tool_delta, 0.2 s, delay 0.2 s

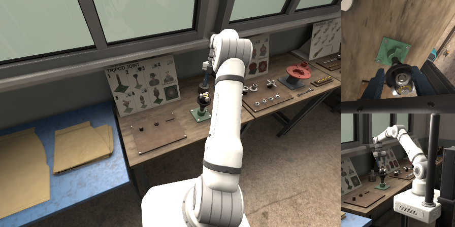R 229 563 691, -3 95 -32, 76 -19 -63, 47. Camera 1575, 0 76 64, 100 0 0

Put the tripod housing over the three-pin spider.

R551461489490558514500
